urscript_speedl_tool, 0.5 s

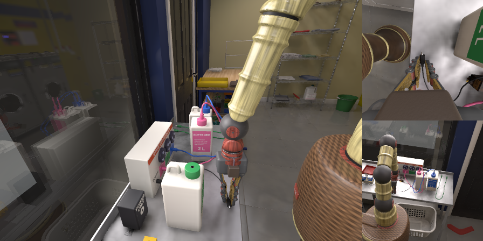R 144 517 424, 0 100 -5, -100 0 6, 14. Camera 539, -2 44 90, 100 5 0

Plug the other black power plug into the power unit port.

speedl(in_tool([-0.028, 0.082, -0.183, -0.02, 0.00, 0.21]), a=5)
rq_move(255)
